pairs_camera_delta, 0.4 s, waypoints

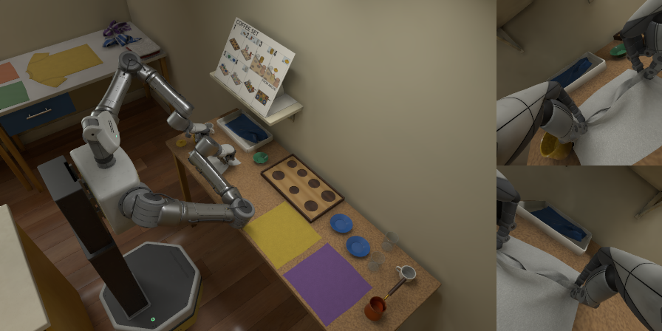R -111 -22 1802, 0 62 78, 79 -48 38, 0, tips 17 41 134, 19 55 134, 7 49 68, -11 47 60. L -231 -115 1886, 7 70 71, -81 46 -37, 0, tips 17 -41 133, 19 -57 134, 7 -49 67, -11 -46 60. Base. Camera 1360, -1 -68 -74

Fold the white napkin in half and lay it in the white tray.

R: position x=+1 y=-32 z=-33 rotation rx=+2.8 ry=-0.1 rz=-3.8 thumb thumb_x=+1 thumb_y=+13 thumb_z=-4 index index_x=+1 index_y=-10 index_z=-4 middle middle_x=+0 middle_y=+0 middle_z=+0 ring ring_x=+0 ring_y=+0 ring_z=+0 | L: position x=+9 y=-35 z=-29 rotation rx=+2.4 ry=+0.7 rz=-4.4 thumb thumb_x=+0 thumb_y=-11 thumb_z=-3 index index_x=+2 index_y=+10 index_z=-4 middle middle_x=+0 middle_y=+0 middle_z=+1 ring ring_x=+0 ring_y=+0 ring_z=+0 | base forward=+0 left=+0 turn_left=+0.0
